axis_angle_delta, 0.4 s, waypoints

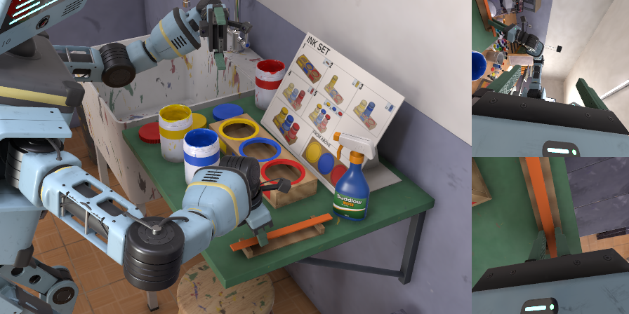R 488 -389 883, 26 0 -97, -5 -100 -1, 19. L 572 -33 1193, -34 -94 0, 1 -1 100, 110. Base. Camera -45 -1295 1854, 38 72 -58, 89 -46 0

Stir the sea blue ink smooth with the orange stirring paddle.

right position: 0.3 2.4 5.6; rotation: 0.79 0.01 -0.61 10.2; gripper: 0.0
left position: 0.0 0.0 0.0; rotation: 0.50 -0.30 0.81 0.1
